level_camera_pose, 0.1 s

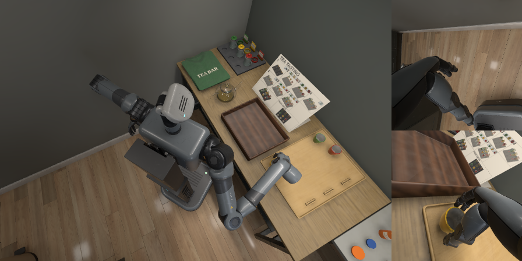R 436 1095 272, -2 100 -2, 33 2 94, 71, tips 17 3 124, 27 90 125, 6 90 125, -13 40 67. L -504 1317 607, 36 85 -38, 92 -40 -2, 96, tips 17 13 122, 29 -106 123, 6 -107 125, -18 -107 121. Base. Camera 2000, -4 91 41, 100 4 0
R609774318498600498533502594071t500500500i500500500m500500500r500500500 L374829402536585462592460498096t500500500i500500500m500500500r500500500 B500500500

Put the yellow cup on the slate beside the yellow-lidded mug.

Rt500499500m500499500r500500499
